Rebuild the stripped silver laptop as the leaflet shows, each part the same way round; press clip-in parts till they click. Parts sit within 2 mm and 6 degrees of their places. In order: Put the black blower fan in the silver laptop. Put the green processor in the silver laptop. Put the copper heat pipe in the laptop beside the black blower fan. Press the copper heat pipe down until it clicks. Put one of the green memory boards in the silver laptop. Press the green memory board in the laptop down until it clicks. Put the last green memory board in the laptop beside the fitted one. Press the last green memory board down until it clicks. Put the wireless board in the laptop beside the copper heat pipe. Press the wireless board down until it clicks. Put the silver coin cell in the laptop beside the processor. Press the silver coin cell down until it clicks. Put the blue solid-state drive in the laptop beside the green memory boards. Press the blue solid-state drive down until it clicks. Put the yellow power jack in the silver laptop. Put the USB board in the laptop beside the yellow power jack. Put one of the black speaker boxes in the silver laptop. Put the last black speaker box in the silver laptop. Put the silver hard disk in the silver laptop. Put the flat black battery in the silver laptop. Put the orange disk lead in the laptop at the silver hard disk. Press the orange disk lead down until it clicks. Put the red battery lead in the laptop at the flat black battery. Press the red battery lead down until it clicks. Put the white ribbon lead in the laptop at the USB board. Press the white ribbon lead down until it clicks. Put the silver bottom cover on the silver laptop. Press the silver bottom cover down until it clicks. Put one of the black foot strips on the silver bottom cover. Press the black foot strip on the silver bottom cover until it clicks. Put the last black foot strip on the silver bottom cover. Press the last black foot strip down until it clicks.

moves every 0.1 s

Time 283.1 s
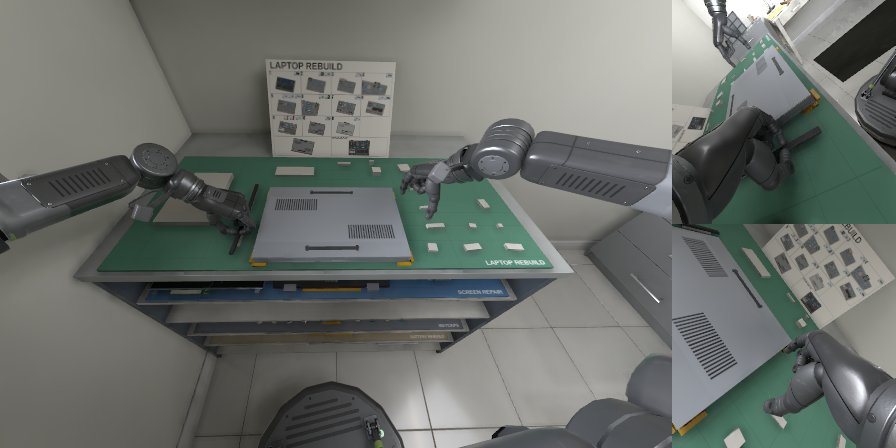C548 R554593354500600501456499590058t515497624i515596625m506543574r490540566l479539560e625536281 L446610341508600500400508499000t518466606i519445608m506456568r490460561l479460555e389547275 E489541

L500498499m500500497l500499498
L500492499m500500497r500499497l500500498
L502485498500502500500e502490501
L512478496500509500500m500499498l500499498
L524475493500518500500
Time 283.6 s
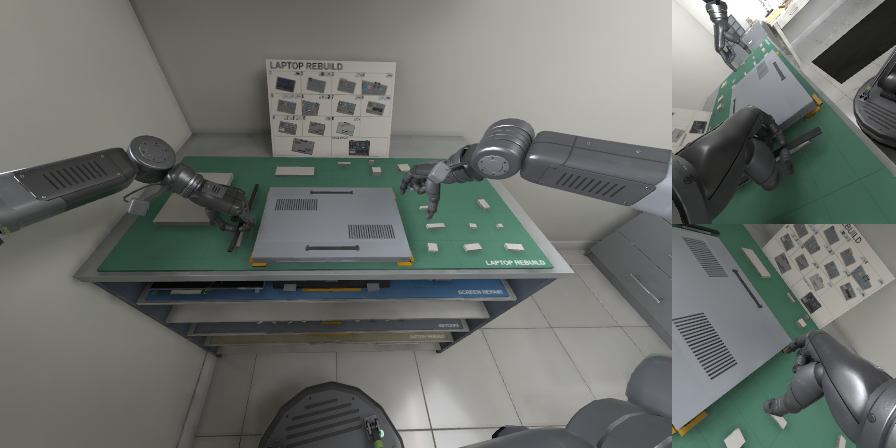C548 R555593354500600501456499590058t515497624i515596625m506543574r490540566l479539560e625536281 L448605341508600500400508504000t517465606i519445608m506456564r491459557l479460552e390544276 E489541

L538480491500528500500r499499499
L548487489500536500500e541497532
L554493487500540500500e551499536
L555494486500541500500e557500534
L553495486500540500500e561502530
